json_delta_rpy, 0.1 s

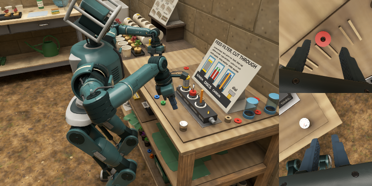R 405 -268 235, 35 1 -94, 1 -100 -1, 23. L 350 421 91, 5 -17 -98, 85 -50 13, 53. Base. Camera 306 -1074 834, -5 83 -55, 100 3 -4

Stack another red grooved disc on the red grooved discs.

{"left": {"position": {"x": -0.5, "y": -0.9, "z": -4.6}}}
